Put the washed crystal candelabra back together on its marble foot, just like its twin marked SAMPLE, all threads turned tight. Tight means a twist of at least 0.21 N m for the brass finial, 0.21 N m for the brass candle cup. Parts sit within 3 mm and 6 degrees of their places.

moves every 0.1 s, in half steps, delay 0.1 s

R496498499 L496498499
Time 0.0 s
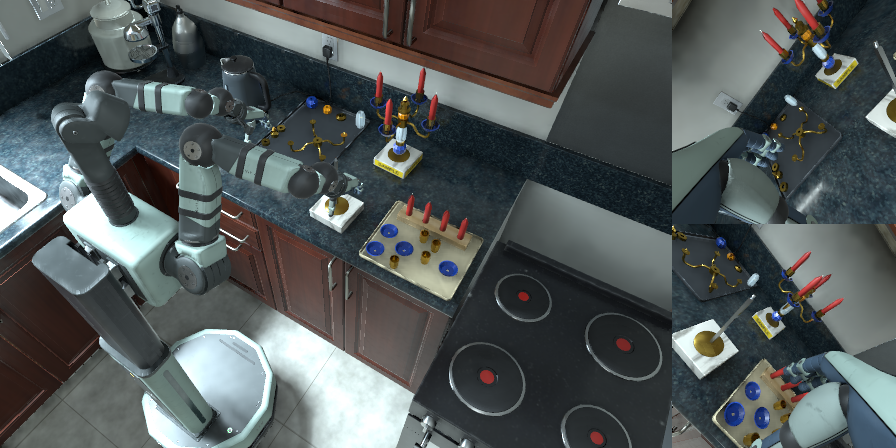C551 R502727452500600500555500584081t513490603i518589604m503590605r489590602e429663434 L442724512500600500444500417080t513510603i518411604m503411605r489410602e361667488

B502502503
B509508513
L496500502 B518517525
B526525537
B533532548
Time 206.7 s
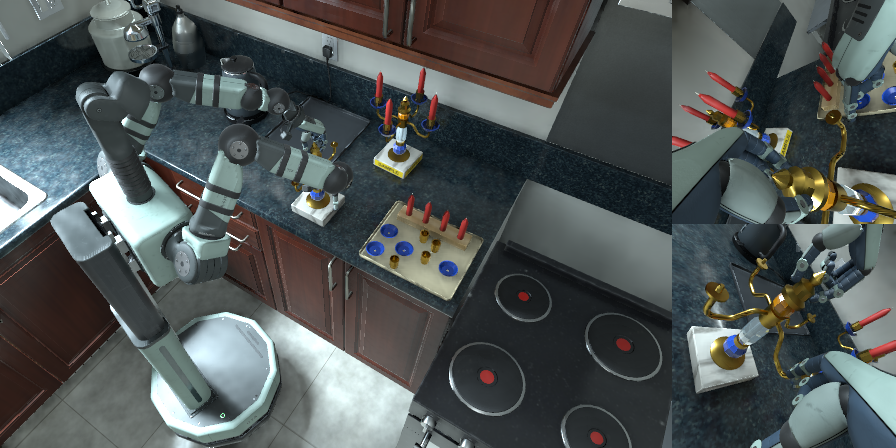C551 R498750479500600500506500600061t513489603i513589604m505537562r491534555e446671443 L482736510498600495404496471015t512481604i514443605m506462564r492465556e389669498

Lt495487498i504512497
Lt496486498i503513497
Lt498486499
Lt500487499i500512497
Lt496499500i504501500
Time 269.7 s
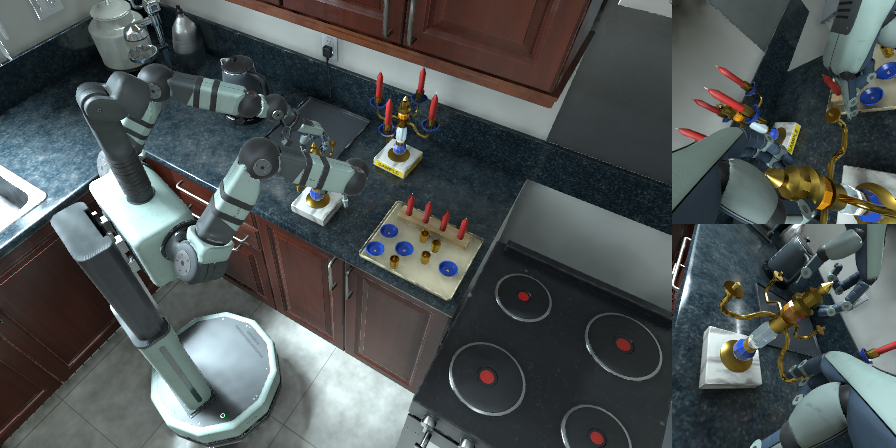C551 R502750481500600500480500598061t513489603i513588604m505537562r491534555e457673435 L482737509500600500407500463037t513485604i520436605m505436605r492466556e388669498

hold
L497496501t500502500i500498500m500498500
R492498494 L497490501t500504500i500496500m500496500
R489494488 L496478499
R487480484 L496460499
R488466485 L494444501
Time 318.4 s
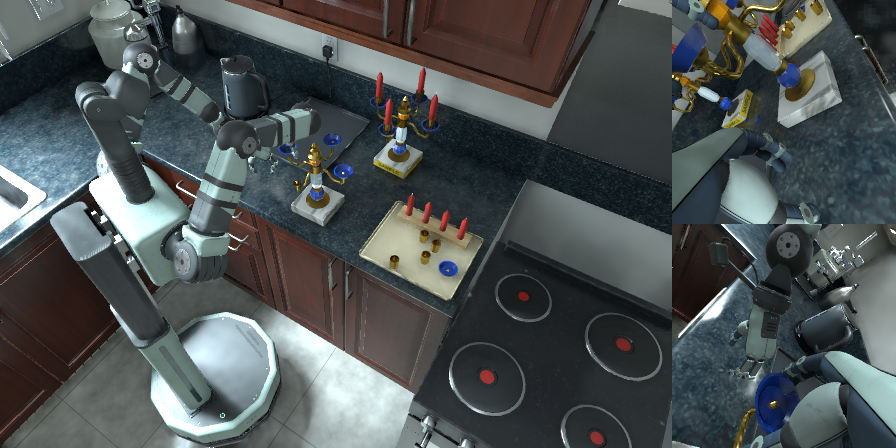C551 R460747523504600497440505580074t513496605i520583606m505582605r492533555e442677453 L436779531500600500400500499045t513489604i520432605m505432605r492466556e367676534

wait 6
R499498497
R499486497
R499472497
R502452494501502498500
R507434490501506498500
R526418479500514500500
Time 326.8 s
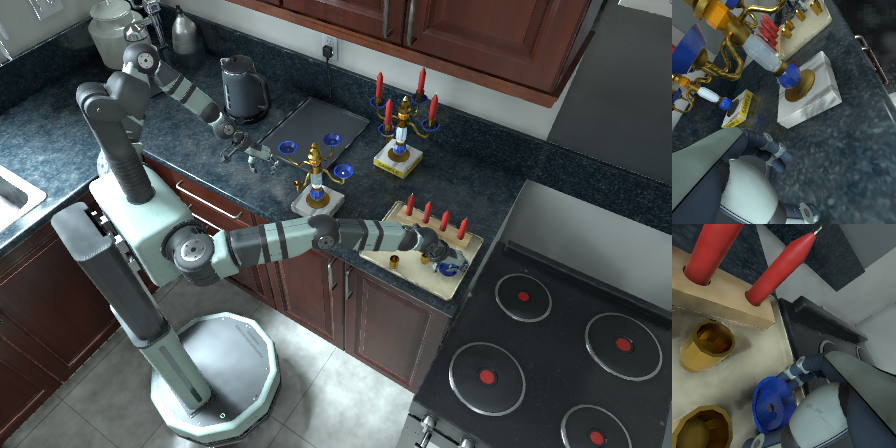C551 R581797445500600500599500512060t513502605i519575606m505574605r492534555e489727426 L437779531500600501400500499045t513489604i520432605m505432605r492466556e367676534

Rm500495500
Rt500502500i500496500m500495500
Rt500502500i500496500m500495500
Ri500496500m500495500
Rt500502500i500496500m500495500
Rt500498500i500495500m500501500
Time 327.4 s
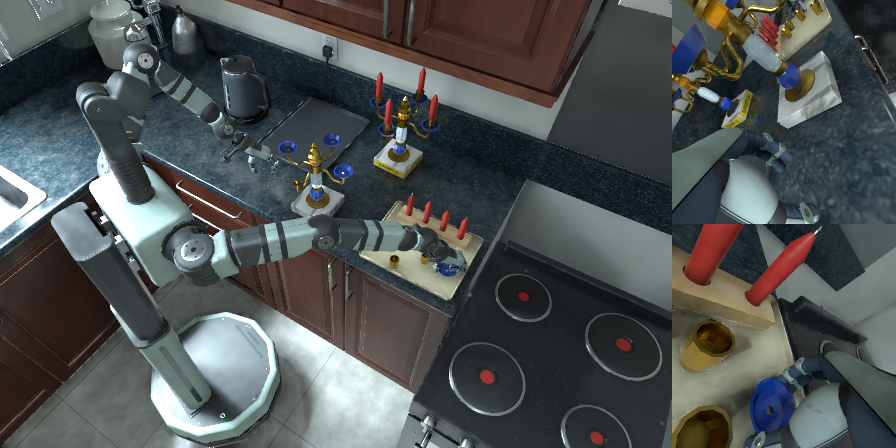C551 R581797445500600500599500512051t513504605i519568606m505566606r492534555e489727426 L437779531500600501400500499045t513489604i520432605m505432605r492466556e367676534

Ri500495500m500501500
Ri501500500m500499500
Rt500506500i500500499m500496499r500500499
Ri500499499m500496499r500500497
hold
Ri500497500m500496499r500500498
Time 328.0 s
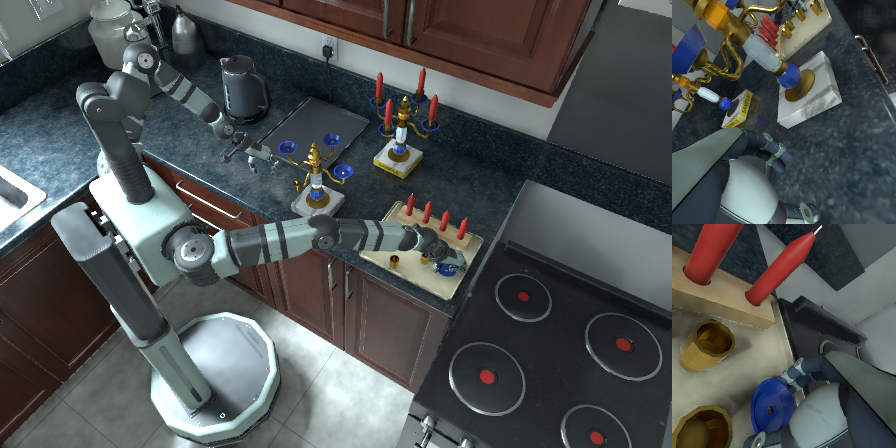C551 R581797445500600500599500512048t513504605i520565605m505565605r492534554e489727426 L437779531500600501400500499045t513489604i520432605m505432605r492466556e367676534

Rr500500498
Rt500504500r500500498
Rt500505500
hold
Rr500501499
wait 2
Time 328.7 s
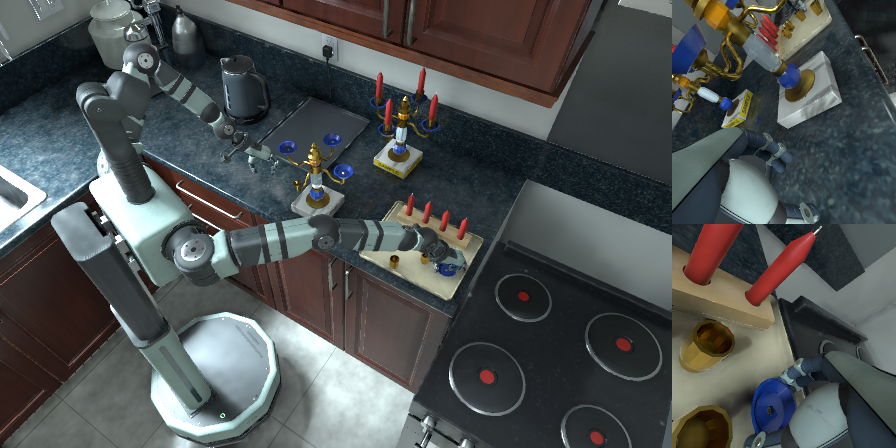C551 R581797445500600500599500512047t513504605i520564605m505564605r492535550e489727426 L437779531500600501400500499045t513489604i520432605m505432605r492466556e367676534

R496492499
R496486499
R496480499
R493474500
R484460499500496500500
R472448498500488500500
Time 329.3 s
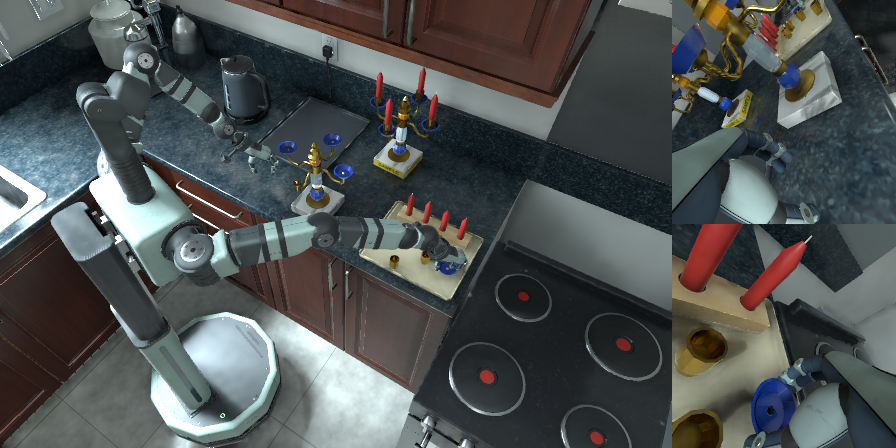C551 R581794445500600500599500512047t513504605i520564605m505564605r492535550e489724426 L437779531500600501400500499045t513489604i520432605m505432605r492466556e367676534

R452438499500476500500
R435434497500468500500e471402507
R426432496500462500500e466408504
R425434498499460502500e464418493
R424438502499460502500
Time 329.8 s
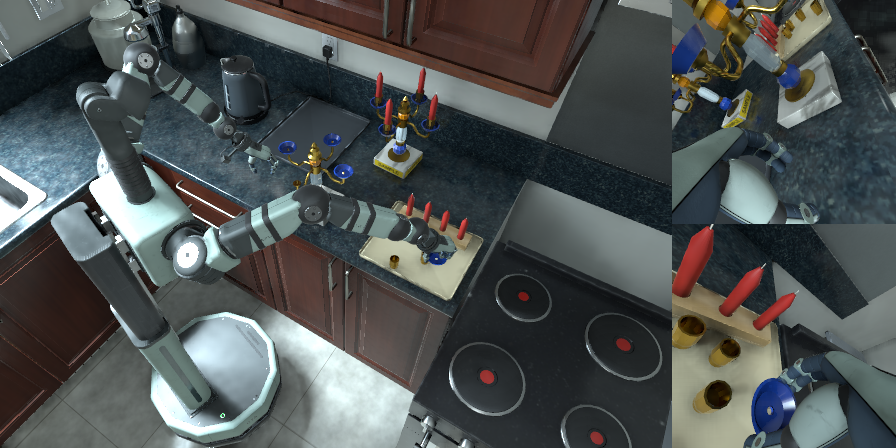C551 R569778445500600500594499534047t513504605i520564605m505564605r492535550e482700427 L436779531500600501400500499045t513489604i520432605m505432605r492466556e367676534

R425440505499462502500
R424444509499462502500
R422448515501460503500
R422452523502460501500
R422458527500460500500
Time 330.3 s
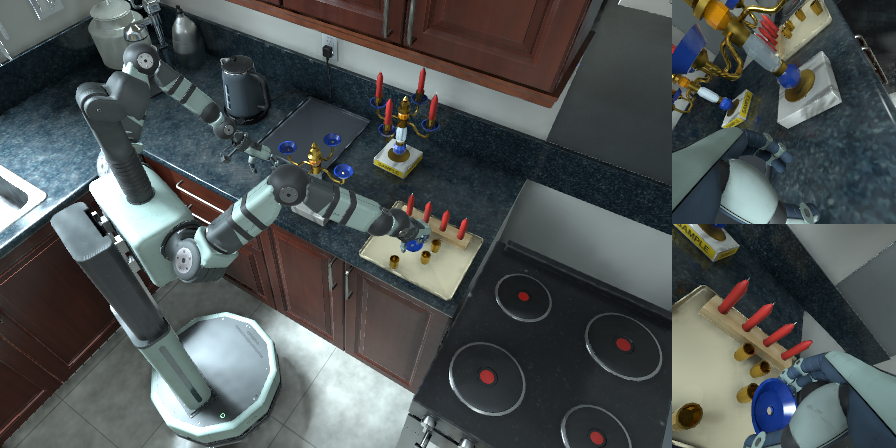C551 R549763447500600500576500565047t513504605i520564605m505564605r492535550e471682425 L437779531500600501400500499045t513489604i520432605m505432605r492466556e367676534

R421462536499460502500
R420466540499460502500
R418472544499462502500
R418474547502462501500
R419474549502462501500
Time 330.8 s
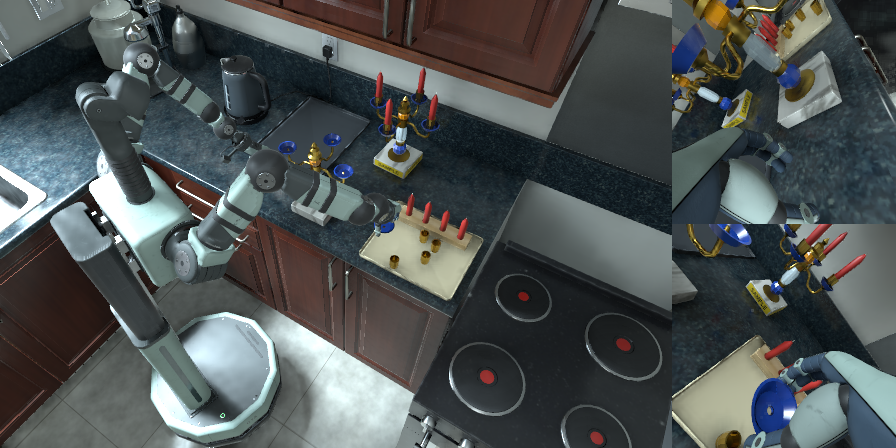C551 R529754456500600499549500587047t513504605i520564605m505564605r492535550e461673426 L437779531500600501400500499045t513489604i520432605m505432605r492466556e367676534

R419472549500460500500
R418474547499460502500
R418474547499462502500
R418474547500462500500t499505500m500497500
R420474548502462501500
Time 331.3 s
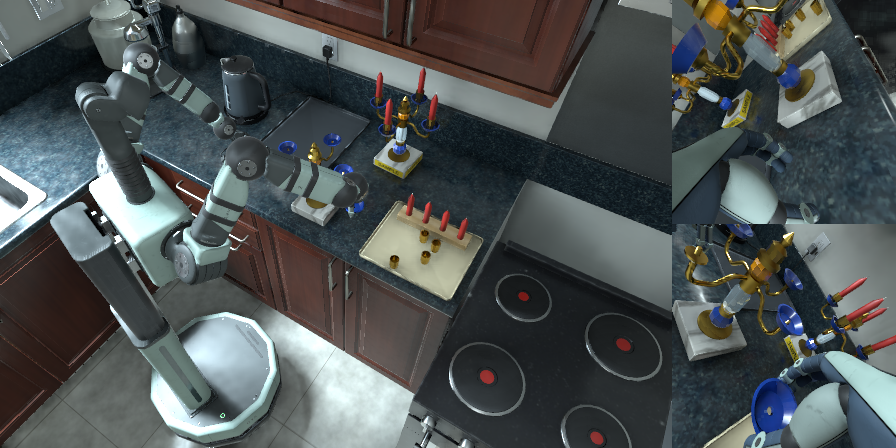C551 R506747470500600499512501599047t513504605i520564605m505564605r492535550e449667430 L436779531500600501400500499045t513489604i520432605m505432605r492466556e367676534

R420474548502460501500e474494521
R420474548500460500500
R420476548500462500500
R420474548500462500500
R423476543499464502500
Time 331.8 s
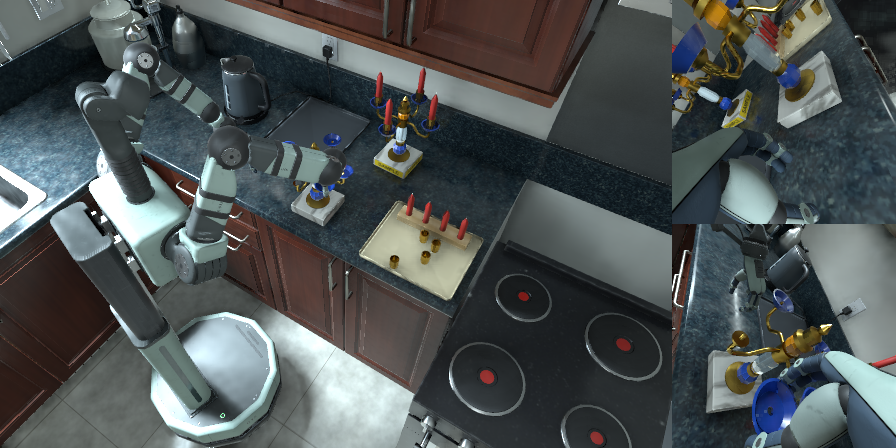C551 R487741482500600500480500598047t512505605i520564605m505564605r492535550e442665434 L436779531500600501400500499045t513489604i520432605m505432605r492466556e367676534

R431478538502468501500
R451484527502476501500
R471490514500486500500
R487496506
R496498499502498501500
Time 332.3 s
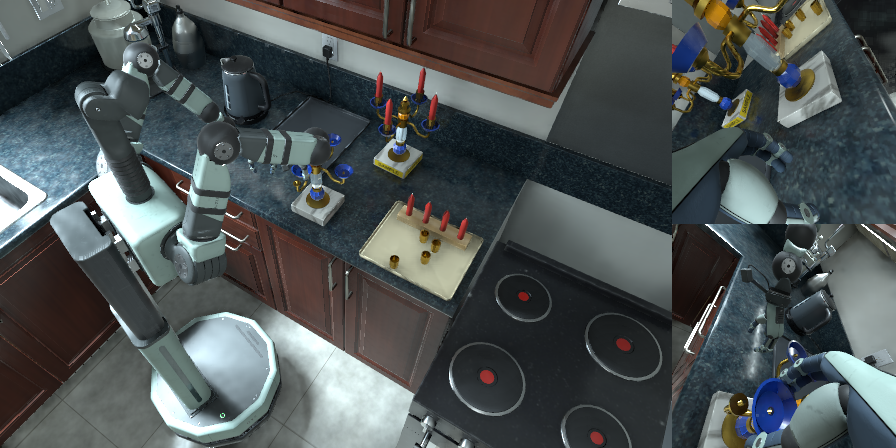C551 R472737491500600499456501590047t512505605i520564605m505564605r492535550e437664437 L436779531500600501400500499045t513489604i520432605m505432605r492466556e367676534

hold
hold
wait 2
R499500497
R502500497
hold
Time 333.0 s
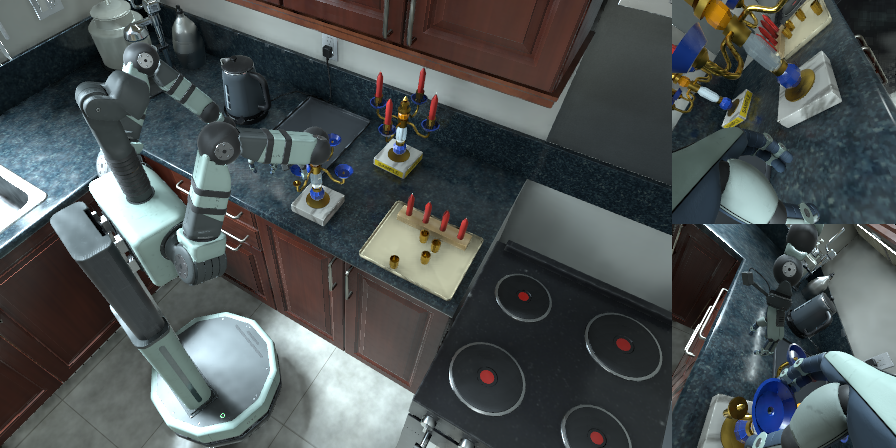C551 R472737491500600500455500589047t512505605i520564605m505564605r492535550e438664437 L436779531500600501400500499045t513489604i520432605m505432605r492466556e367676534

R499500497
Rt501504500m500496499
hold
R497502498
R492510497499500497500
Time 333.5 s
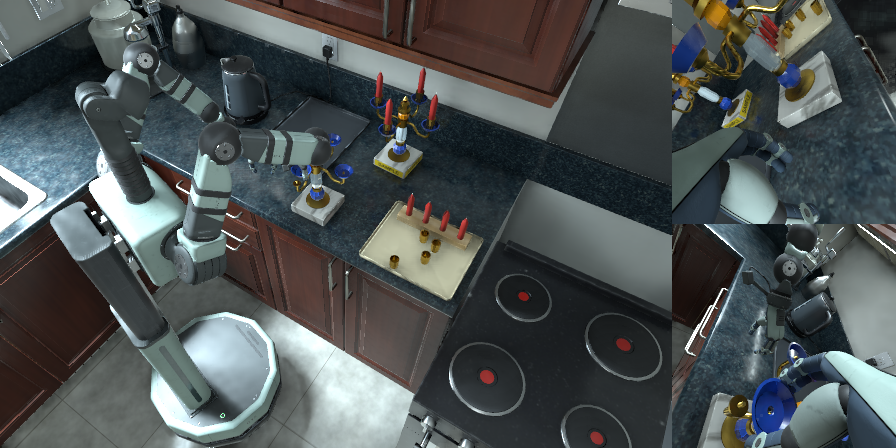C551 R472737491500600500455500589047t513504605i520564605m505564605r492535550e438664437 L436779531500600501400500499045t513489604i520432605m505432605r492466556e367676534

R486518496501500496500
R480524494502500494500
R480524494502500494500e483500508
R486520496501500496500e491498499
R491512496e499498494
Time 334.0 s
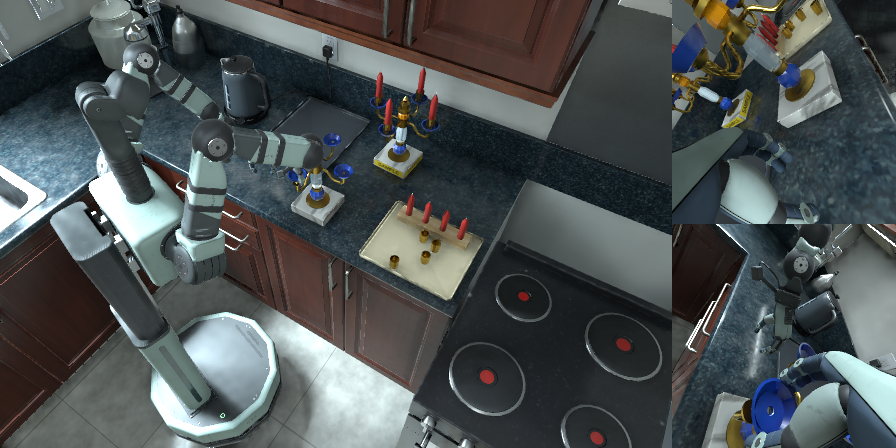C551 R469742490504600501455501589047t513504605i520564605m505564605r492535550e433664439 L436779531500600501400500499045t513489604i520432605m505432605r492466556e367676534

R497504498501500498500
hold
hold
hold
R497500498
R498502496
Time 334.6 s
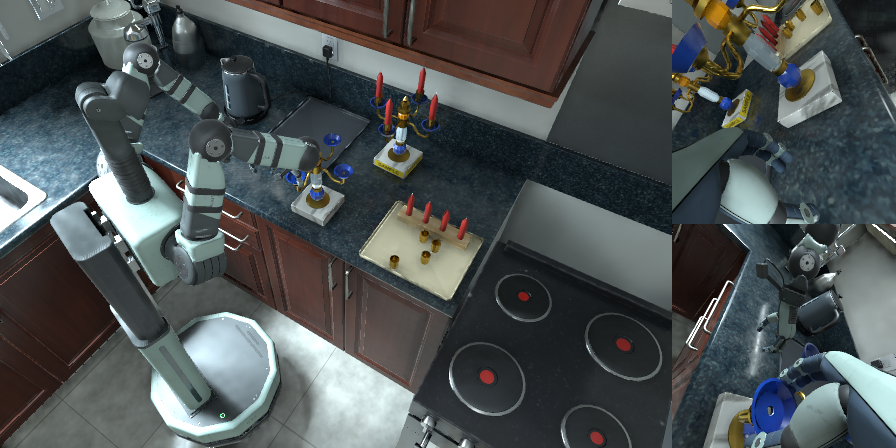C551 R468744490505600501455501589047t513504605i520564605m505564605r492535550e433664438 L436779531500600501400500499045t513489604i520432605m505432605r492466556e367676534

R498504496
R498504496
R498504499
R498504499
hold
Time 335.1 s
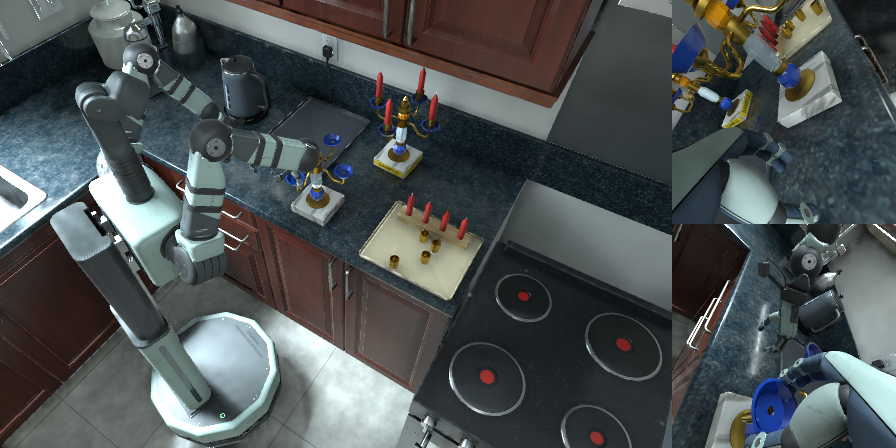C551 R468745490505600501455501589047t513504604i520564605m505564605r492535550e433664439 L436779531500600501400500499045t513489604i520432605m505432605r492466556e367676534

hold
hold
R499502497
R499504497
hold
hold
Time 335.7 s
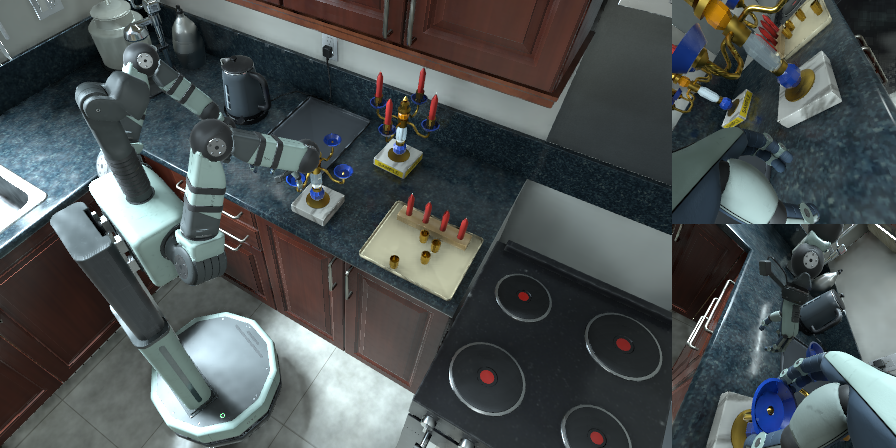C551 R468746490505600501455501589047t513504604i520564605m505564605r492535550e433664439 L436779531500600501400500499045t513489604i520432605m505432605r492466556e367676534

hold
R497500498t499505501
R497504498
hold
R499502497
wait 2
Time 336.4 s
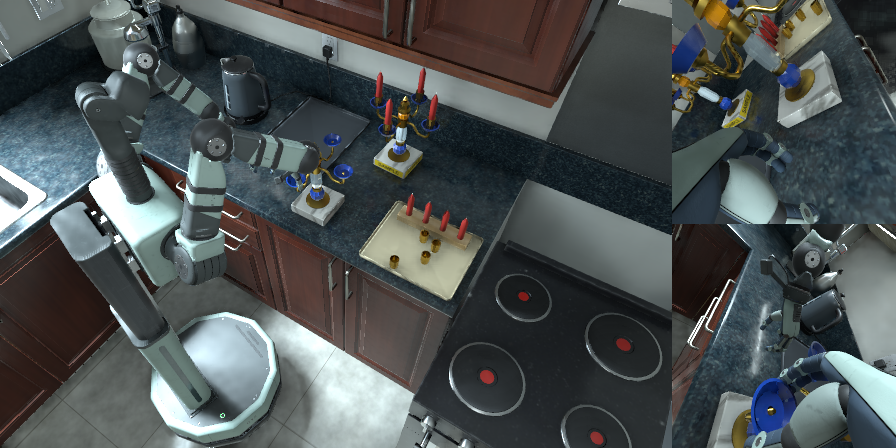C551 R468747490505600501455501589047t512504605i520564605m505564605r492535550e433664439 L436779531500600501400500499045t513489604i520432605m505432605r492466556e367676534

hold
Rt500503500i500499500m500499500 L498484499500502500500
Rt500499500i500499500m500499500 L498462499
Ri500501500m500501500 L499434497500504500500
Rt500499500 L499410497500506500500
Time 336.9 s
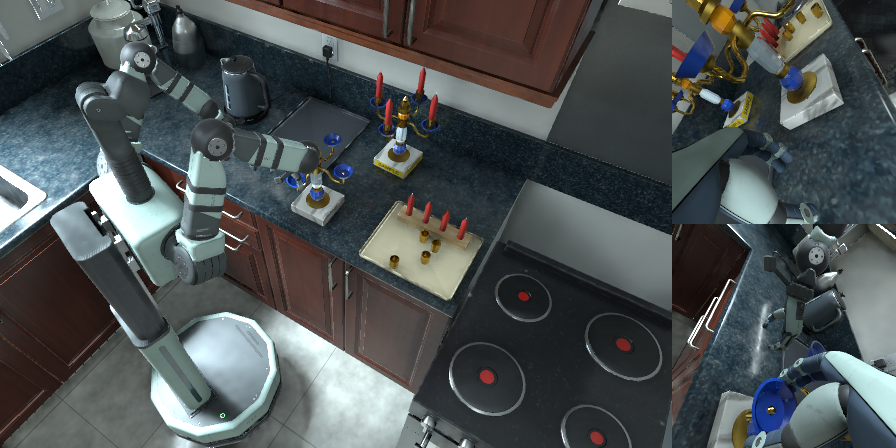C551 R468747490505600501455501589048t512504605i520564605m505564605r492535550e433664439 L436776532500600501400500500045t513489604i520432605m505432605r492466556e365674532

Rt500499500i500502500m500501500 L499398497500506500500
Ri500502500m500502500 L499394497500506500500
Rt500495500i500506500m500505500 L506396494500506500500
R498498499t500491499i500512500m500512500r500499503 L513400492499506502500
R498488499t500490498i500515500m500516500r500499504 L523406487499506502500
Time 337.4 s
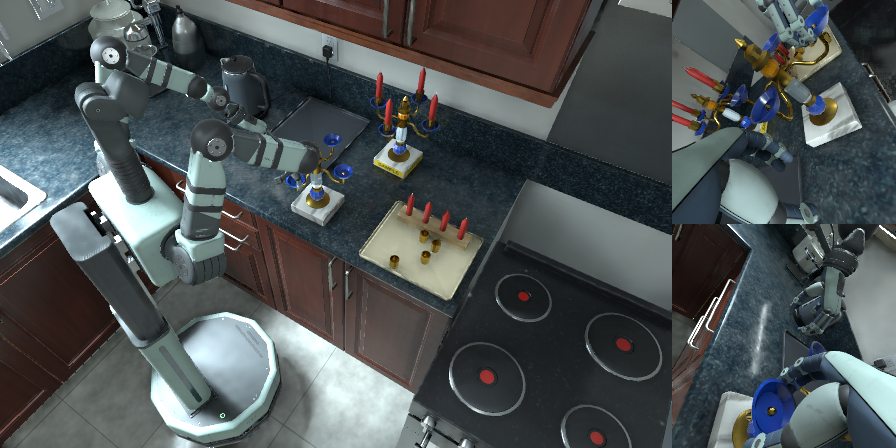C551 R468747490505600501455501589054t512501605i520567605m505567605r492535550e433664439 L437750531500600501400500505045t513489604i520432605m505432605r492466556e352665523

R499476497t500493499i500512500r500499504 L531408482500506500500
R506460494500502500500t500497500r500500503 L540414476498506499500
R517450489501506503500 L548418472498506499500
R550460478500516507500t500502501r500500501 L557422468500506500500
R583480466501526510500 L564426466500506500500
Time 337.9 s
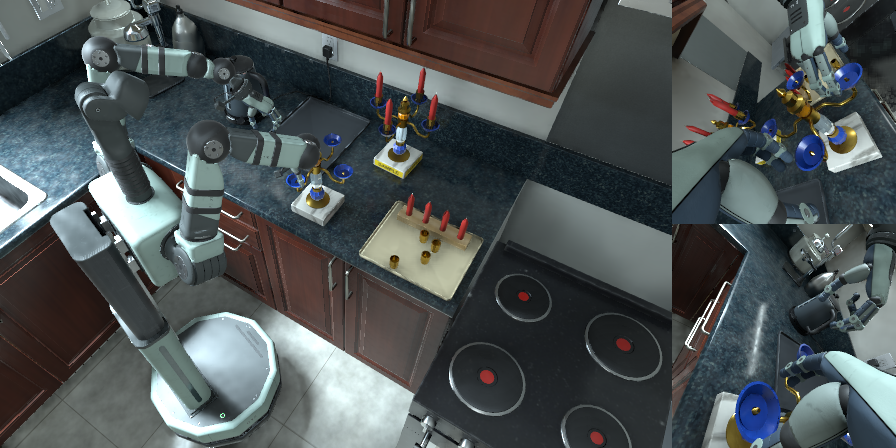C551 R469739489504600501457501590079t512491604i520583605m505583605r492534555e433663435 L446727527500600500401500511045t513489604i520432605m505432605r492466556e353661516

R602494460499532512500t500503501 L565434467500506500500
R606496460499532512500 L558442471500506500500
R599502460499532512500t500503500 L536458478
R593512461499532512500 L518472488501502498500
R587524464501532510500 L503486495
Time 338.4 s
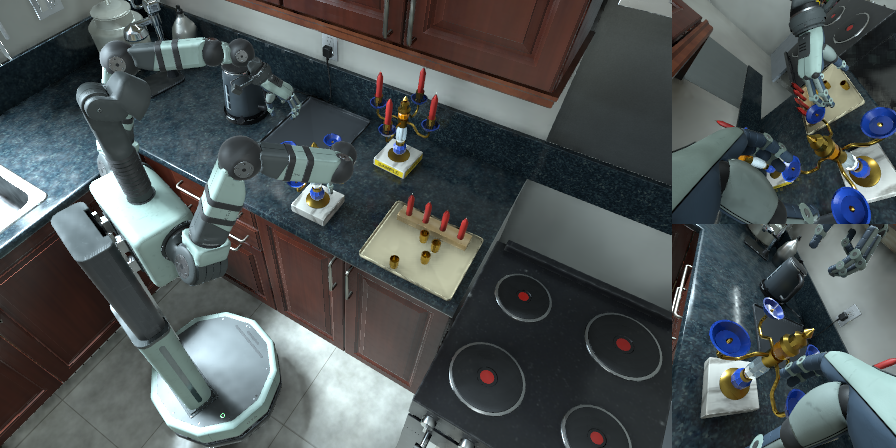C551 R494737480494600501482498598075t512495605i520583605m505583605r492534555e451666426 L461711519499600500401499516045t513489604i520432605m505432605r492466556e365662511

R584534467501532510500
R585548470501532510500
R583558469499532512500
R580564470499532512500
R576566469501532510500
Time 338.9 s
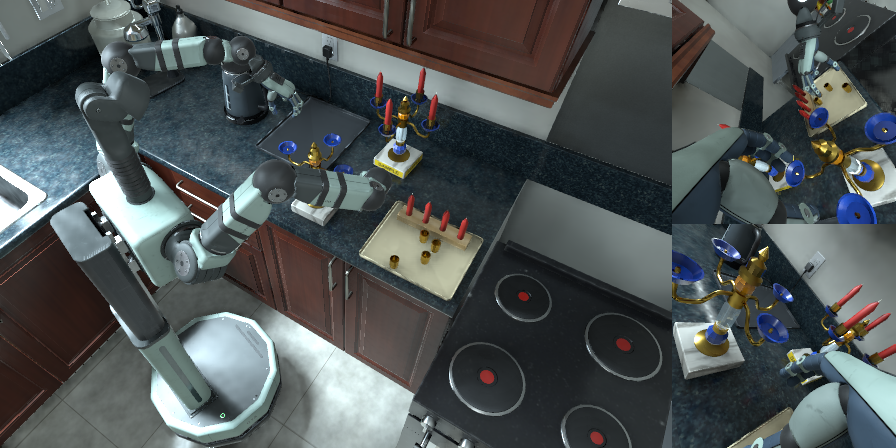C551 R518747471484599504512498599074t512496604i520583605m505583605r492534555e468677420 L462709519500600500401500516045t513489604i520432605m505432605r492466556e366662511

R572562471501530510500
R563552475500526507500
R544538481499520504500
R526522491501512503500
R509510497
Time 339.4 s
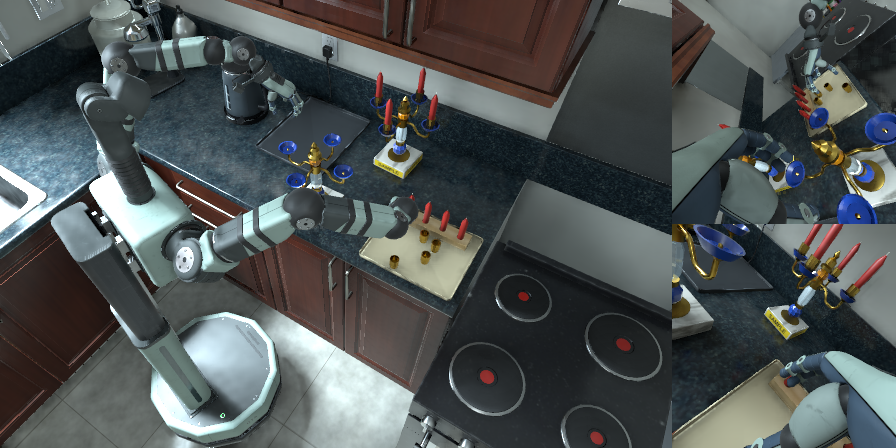C551 R536762464476597509536500593074t512496604i520583605m505583605r492534555e481692415 L462709519500600501401500516045t513489604i520432605m505432605r492466556e365662511

hold
R496498499
hold
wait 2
R494496501
R493496503 L496500502
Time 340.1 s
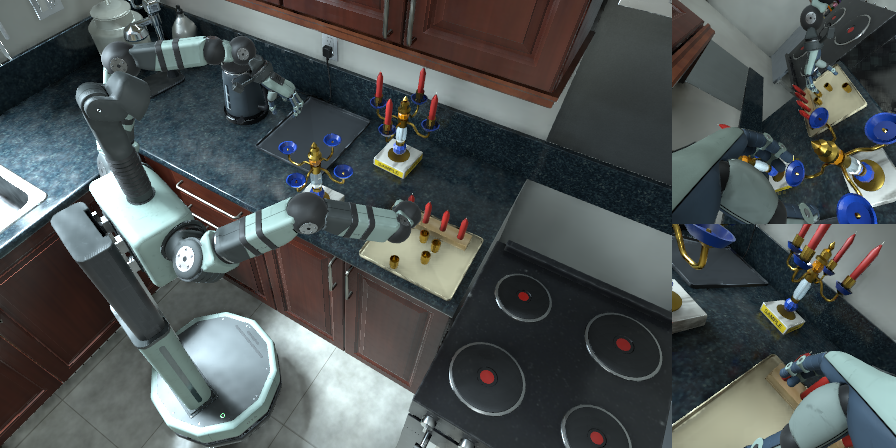C551 R538764464476597510538500592074t512496604i520583605m505583605r492534555e482694414 L462709519500600500401500516045t513489604i520432605m505432605r492466556e365662511

hold
hold
hold
hold
B500497500
B500490501
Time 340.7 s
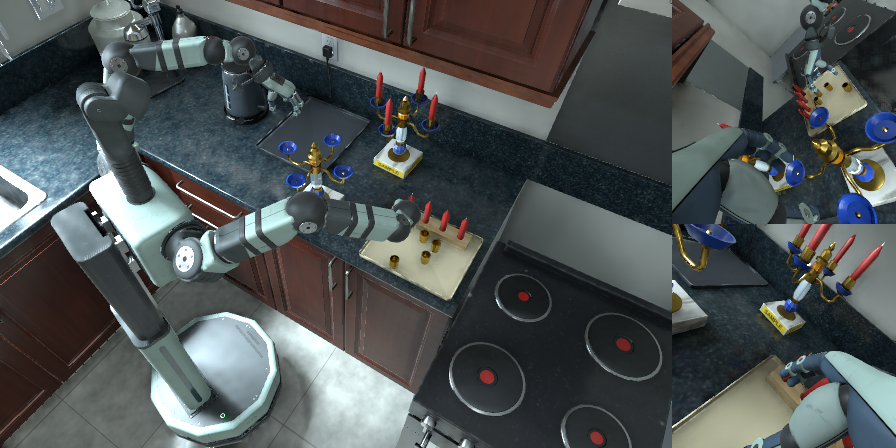C551 R537764464476597510538500592074t512496604i520583605m505583605r492534555e482694414 L462709519500600500401500516045t513489604i520432605m505432605r492466556e365662511

B501482502
B501475503
B501469504
B501463505
B502457506
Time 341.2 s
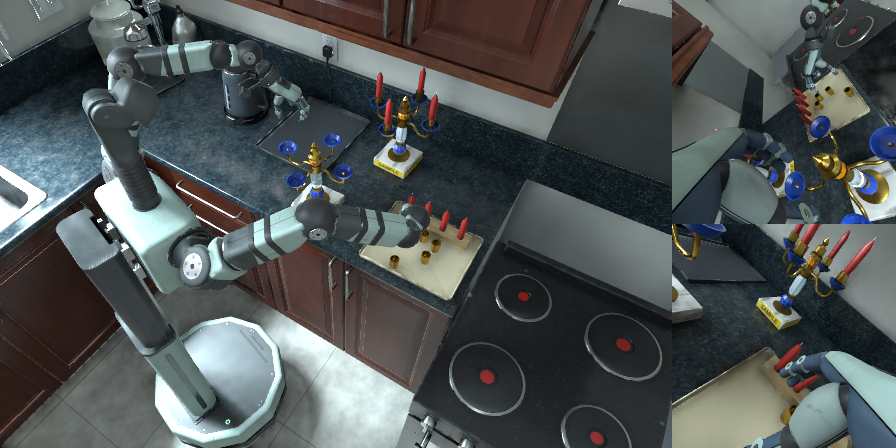C551 R544763459476597509537500593074t512496604i520583605m505583605r492534555e489694408 L468709513500600500401500515045t513489604i520432605m505432605r492466556e372662504

B502452506
L498498499 B503447506
B503443507
B503441507
B502439508
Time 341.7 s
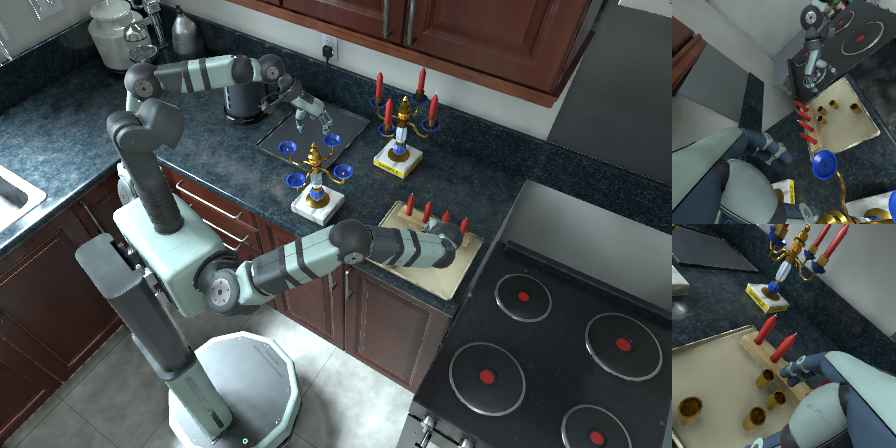C551 R562763444476597509535500594074t512496604i520583605m505583605r492534555e508694392 L485709496500600500401500513045t513489604i520432605m505432605r492466556e389662485

B503437508
B503438508
B503438507
B502439507
B503441507
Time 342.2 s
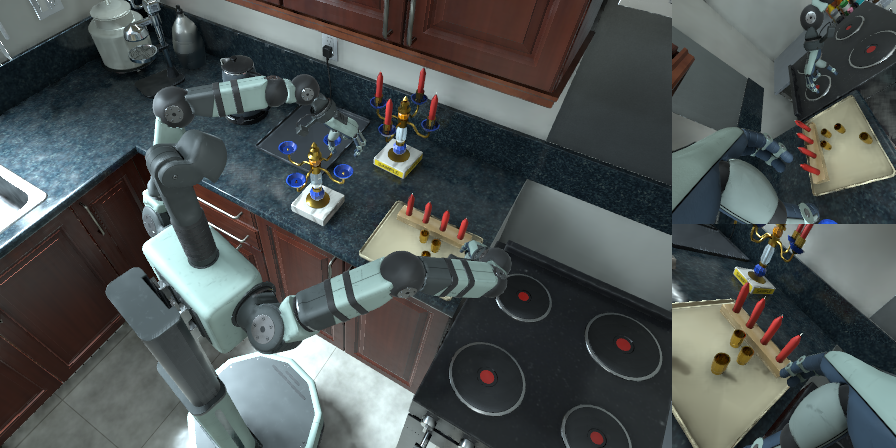C551 R585764426476597508532500595074t512496604i520583605m505583605r492534555e532694373 L506709476500600501401500510045t513489604i520432605m505432605r492466556e410662462

B503443508
B502447507
B502452506
B502456505
B502462505
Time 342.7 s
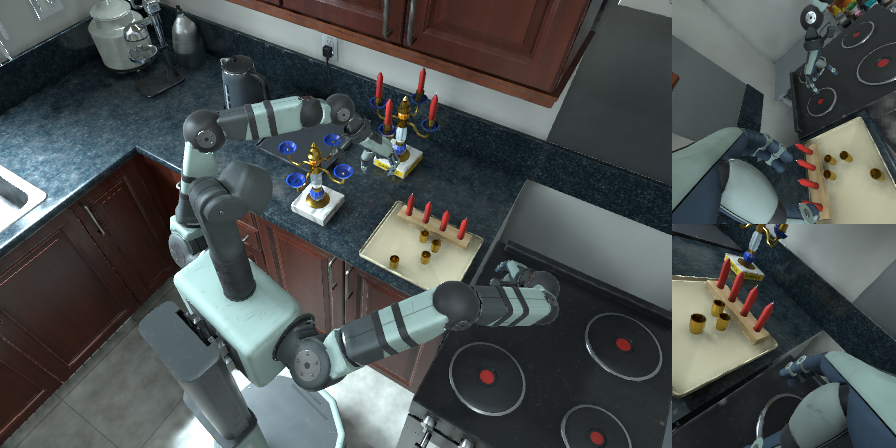C551 R606764410475597508530500595074t512496604i520583605m505583605r492534555e554694356 L526709458500600501400500508045t513489604i520432605m505432605r492466556e430662443

B501469504
B501476503
B501482502
B500489501
hold
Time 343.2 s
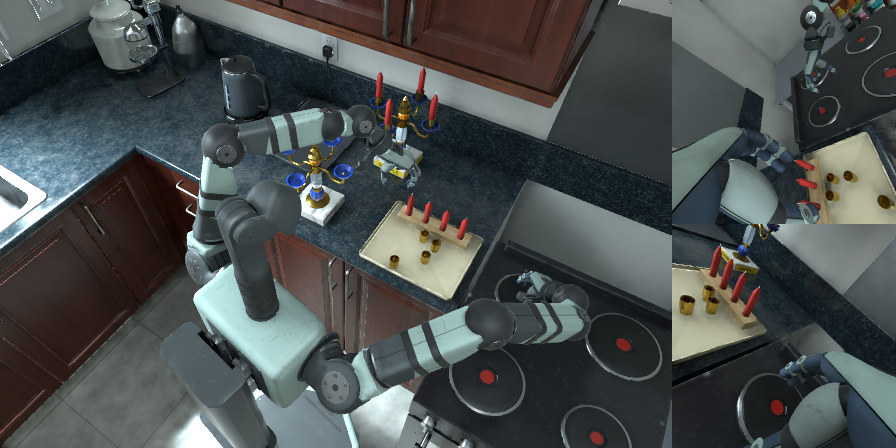C551 R617764402475597507529500596074t512496604i520583605m505583605r492534555e566693348 L537709449500600501400500506045t513489604i520432605m505432605r492466556e441662432

hold
hold
hold
hold
L500514497500498500500
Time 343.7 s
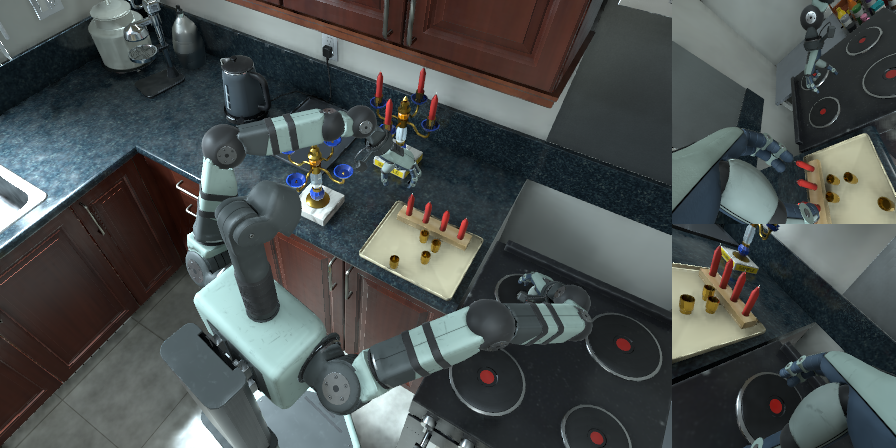C551 R617763402475597507529500596074t512496604i520583605m505583605r492534555e567694347 L536709449500600500400500506045t513489604i520432605m505432605r492466556e441662431

L498534499500494500500
L497562500500490500500
L497584500500488500500
L498598499500486500500
L501604498501486498500
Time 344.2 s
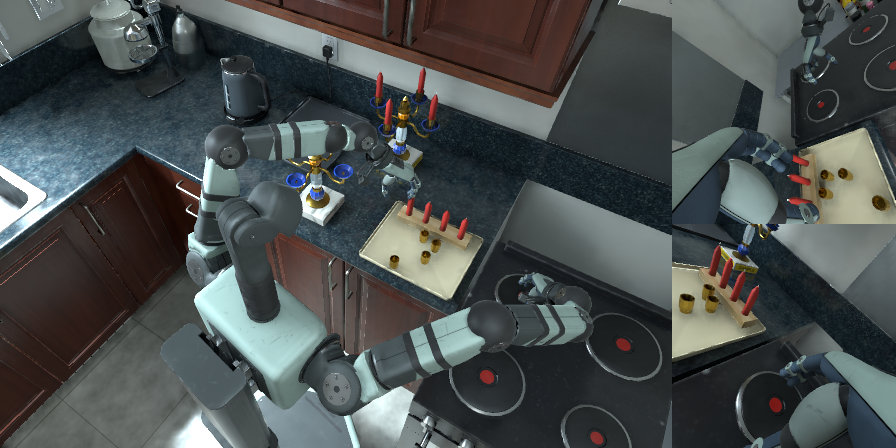C551 R617763402475597507529500596074t512496604i520583605m505583605r492534555e567694347 L537724449499600500400499499045t513489604i520432605m505432605r492466556e444663432

L501604498501484498500
L500602497500484500500
L500602497500486500500
L498602499500486500500
L498600499500486500500
